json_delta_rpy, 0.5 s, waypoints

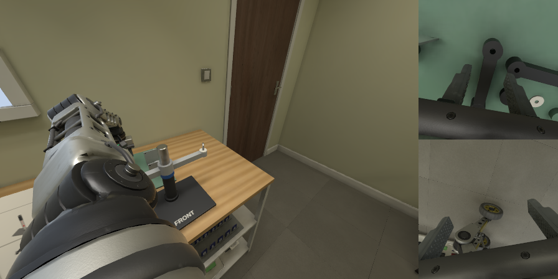R 100 -500 791, 0 0 -100, -87 -50 0, 110. L 67 778 848, 0 0 -100, -100 7 0, 48. Base. Head 55 30. Camera 92 74 1294, 50 71 -50, 82 -57 0

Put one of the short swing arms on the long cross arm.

{"left": {"position": {"x": -0.1, "y": 0.8, "z": -31.7}, "rotation": {"roll": 0.0, "pitch": 0.0, "yaw": -0.1}, "grip": 0.29}, "base": {"forward": -0.2, "left": 0.0, "turn_left": 0.0}}
